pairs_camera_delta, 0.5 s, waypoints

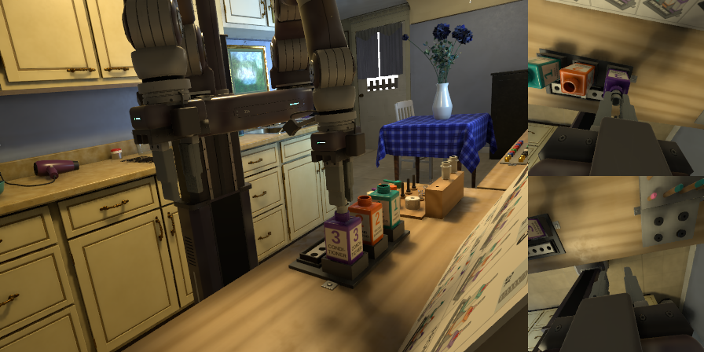R -119 17 502, 11 96 24, -67 25 -70, 30. L 140 37 622, 12 97 22, -67 24 -70, 18. Base. Camera 347, -11 -97 -23

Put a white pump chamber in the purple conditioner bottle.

R: position x=+0 y=-1 z=+1 | L: position x=+2 y=+12 z=+3 rotation rx=+0.1 ry=-0.1 rz=+0.2 grip=-4 | base forward=+0 left=+0 turn_left=+0.0
